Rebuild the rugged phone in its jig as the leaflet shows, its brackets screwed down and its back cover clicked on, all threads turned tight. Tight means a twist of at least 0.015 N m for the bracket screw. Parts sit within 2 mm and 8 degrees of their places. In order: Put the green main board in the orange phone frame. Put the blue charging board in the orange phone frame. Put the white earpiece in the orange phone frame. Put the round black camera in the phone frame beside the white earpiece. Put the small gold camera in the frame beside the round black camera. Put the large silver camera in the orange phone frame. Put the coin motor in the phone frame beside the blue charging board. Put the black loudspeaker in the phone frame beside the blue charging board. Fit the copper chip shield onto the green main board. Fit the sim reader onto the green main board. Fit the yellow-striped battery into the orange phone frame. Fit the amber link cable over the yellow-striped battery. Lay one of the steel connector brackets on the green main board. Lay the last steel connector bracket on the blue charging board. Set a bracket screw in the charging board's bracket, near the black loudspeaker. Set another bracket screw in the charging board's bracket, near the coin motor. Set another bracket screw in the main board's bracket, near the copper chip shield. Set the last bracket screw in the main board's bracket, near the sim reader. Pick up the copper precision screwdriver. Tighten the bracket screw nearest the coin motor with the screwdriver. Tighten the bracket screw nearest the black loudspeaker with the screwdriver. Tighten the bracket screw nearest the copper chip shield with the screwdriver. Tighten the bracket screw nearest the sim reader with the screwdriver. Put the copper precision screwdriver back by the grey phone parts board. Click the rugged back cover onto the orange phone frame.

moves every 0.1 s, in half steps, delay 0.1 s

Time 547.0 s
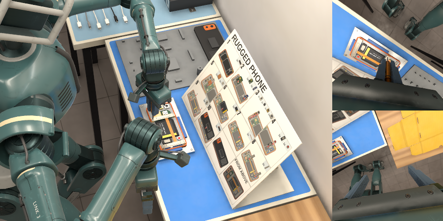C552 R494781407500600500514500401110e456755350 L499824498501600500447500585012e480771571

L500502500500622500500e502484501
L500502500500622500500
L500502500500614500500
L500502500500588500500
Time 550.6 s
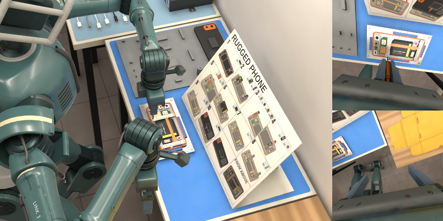C552 R494781407500600500514500401110e456755350 L498823498501600500544500410012e479778570

L500500500500378500500
L500500500500382500500
L499500502500402500500
L500500500500424500500e499506497
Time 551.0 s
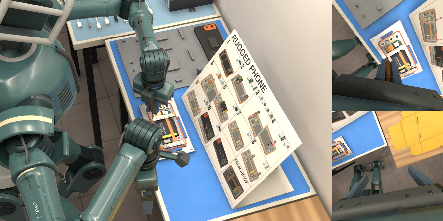C552 R494781407500600500514500401110e456755350 L499823498501600500596500471012e478782569

L500500500500434500500
L500500500500444500500e491538490
L500506500500468500500e489548486
L500510500
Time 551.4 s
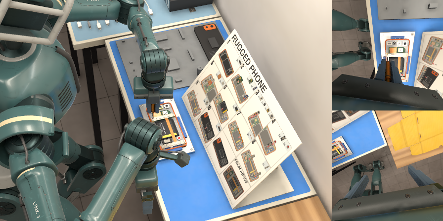C552 R494781407500600500514500401110e456755350 L498823498500600500600500508012e477785568

hold
hold
L500506500500550500500e506478507
L500506500500600500500e510458513
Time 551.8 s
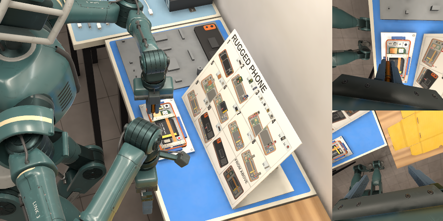C552 R494781407500600500514500401110e456755350 L498824498500600500600500507012e477789567

L500506500500622500500
L500506500500618500500
L500506500500588500500
L500506500500560500500e502486505
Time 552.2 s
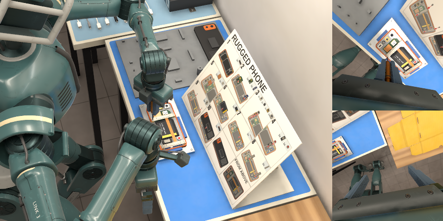C552 R494781407500600500514500401110e456755350 L498824498501600501569500428012e478781569

L500506500500546500500
L500506500500542500500
L500506500498542499500
L500506500498548499500
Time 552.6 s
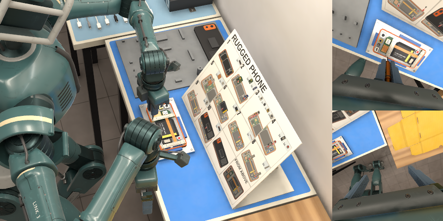C552 R494781407500600500514500401110e456755350 L498823498501600501546501411012e479779569

L500506500500576500500
L501506498500604500500
L501506498500620500500
L500504500500624500500
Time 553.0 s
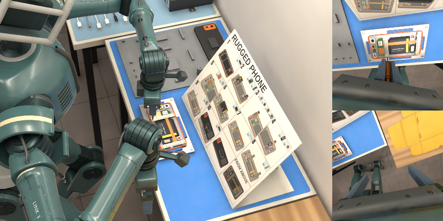C552 R494781407500600500514500401110e456755350 L498824498501600501477501403012e479777570

L500504500499624502500e502480505
L500504500499624502500
L500504500500622500500
L500504500500624500500
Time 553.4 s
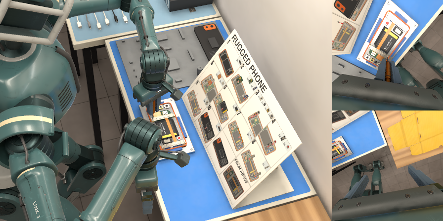C552 R494781407500600500514500401110e456755350 L498824498501600500415501447012e479774570

L500504500500624500500
L500504500500618500500
L500504500500592500500e501486503
L500504500500560500500
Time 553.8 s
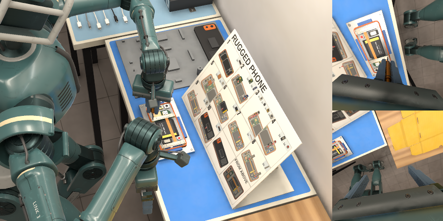C552 R494781407500600500514500401110e456755350 L498824498501600500404501529012e480773570

L500504500500546500500
L500504500500542500500
L500504500500542500500
L500504500500548500500
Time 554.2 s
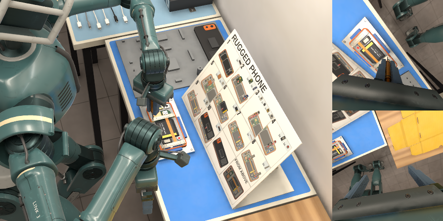C552 R494781407500600500514500401110e456755350 L498824498501600501419500558012e480771571

L500504500499576502500
L500504500499598502500
L500504500500586500500
L500504500500560500500
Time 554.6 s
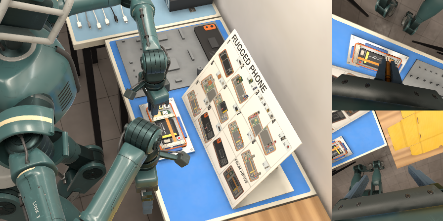C552 R494781407500600500514500401110e456755350 L499824498500600501462500593012e480770571

L500504500500546500500
L500502500500540500500
L500502500500540500500e501488503
L500502500500546500500
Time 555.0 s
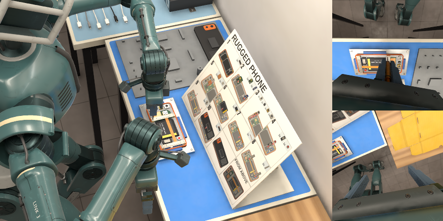C552 R494781407500600500514500401110e456755350 L499824498500600501498499600012e480769570

L500502500500576500500
L500502500500600500500
L500502500500586500500
L500500500500472500500
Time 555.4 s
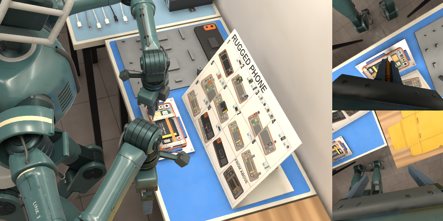C552 R494781407500600500514500401110e456755350 L499824498501600501549499587012e480768570

L500500500500442500500
hold
hold
hold
L502502501500516500500
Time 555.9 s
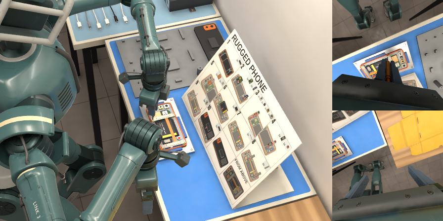C552 R494781407500600500514500401110e456755350 L498824498500600501531499595012e480768570

L502502501498530499500
L502502501498524499500
hold
hold
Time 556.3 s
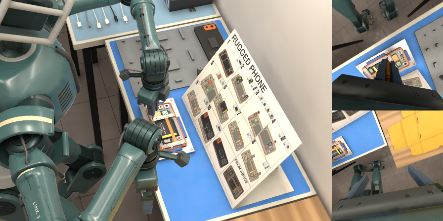C552 R494781407500600500514500401110e456755350 L499824498500600500544500590012e480768571

L502496501501496498500
L502488501501490498500
L504488502501470498500
L506494502500448500500
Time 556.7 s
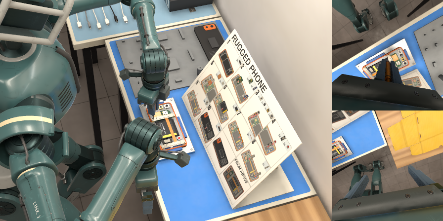C552 R494781407500600500514500401110e456755350 L499823498501600500542499591012e480768571

L507500503500424500500e499500502
L509500504500408500500e499500502
L511500505500394500500e499502502
L511500505500386500500e498504504
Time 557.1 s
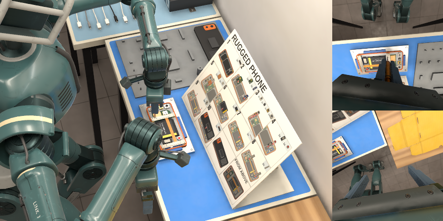C552 R494781407500600500514500401110e456756350 L501822499501600501482500598012e480768571

L511500505500384500500
L511498505500384500500
L511500505500384500500
L513500506500384500500
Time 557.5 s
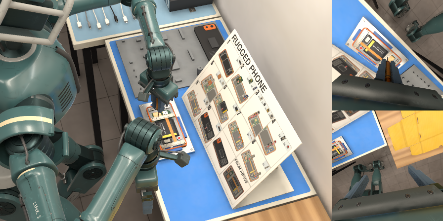C552 R494781407500600500514500401110e456756350 L503822500501600501414500551012e480770571

L513500506500382500500
L511500505500382500500e498502504
L511500505500382500500
L513498506500382500500
